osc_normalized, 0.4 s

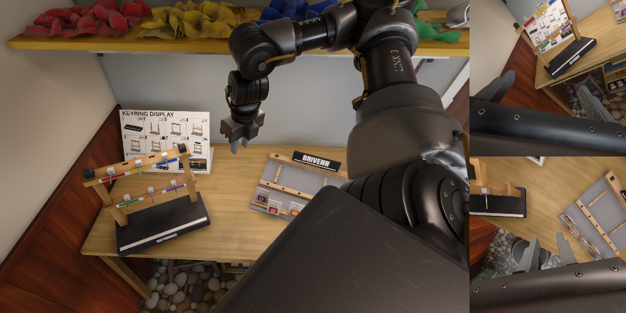R 439 -409 372, 15 -5 -99, -12 -99 3, 30. L 341 138 268, 75 -59 -30, -59 -40 -69, 110. Base. Head -45 46. Camera 107 -57 826, 49 -49 -72, -71 -71 0

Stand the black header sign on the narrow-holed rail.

[-0.312, -0.389, -0.340, 0.001, 0.057, 0.222, 0.45, 0.000, 0.000, 0.000, 0.000, 0.000, 0.000, -1.00, 0.000, 0.000, 0.000, 0.000, 0.000]
